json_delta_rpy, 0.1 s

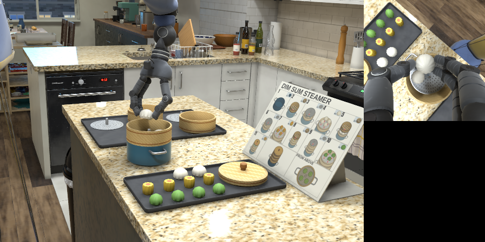R 657 -313 186, -24 -32 -92, -78 63 -1, 38, tips 0 -30 176, 15 30 178, -15 30 178. Base. Camera 502 -1705 583, 18 94 -29, 98 -18 3

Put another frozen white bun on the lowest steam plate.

{"arm": {"position": {"x": -0.5, "y": 3.9, "z": -10.1}, "rotation": {"roll": -0.6, "pitch": -0.2, "yaw": -0.7}, "grip": 0.16}}
